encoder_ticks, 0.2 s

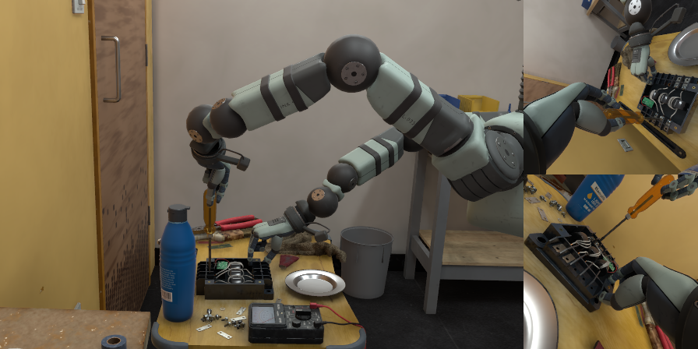R joints 88 -19 61 61 18 21 -58, 523 266 31, 22 22 -95, 64 70 31, 7, tips 13 25 104, 13 51 106, 6 38 53, -9 36 46. L joints 143 37 -16 78 -35 -48 -78, 540 392 204, 18 5 -98, -41 91 -3, 16, tips 13 -24 104, 20 -50 105, 5 -55 105, -9 -36 47. Torso joints 549. Camera -259 1230 566, 61 -75 -26, -77 -63 3
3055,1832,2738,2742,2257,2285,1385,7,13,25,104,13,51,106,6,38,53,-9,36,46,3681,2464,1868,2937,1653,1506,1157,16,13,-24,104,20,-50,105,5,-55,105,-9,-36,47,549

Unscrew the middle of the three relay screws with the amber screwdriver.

3050,1832,2734,2739,2253,2285,1383,0,15,45,97,18,26,94,5,38,53,-9,36,46,3679,2465,1868,2936,1653,1508,1157,1,14,-42,98,19,-47,104,4,-42,99,-9,-36,47,548
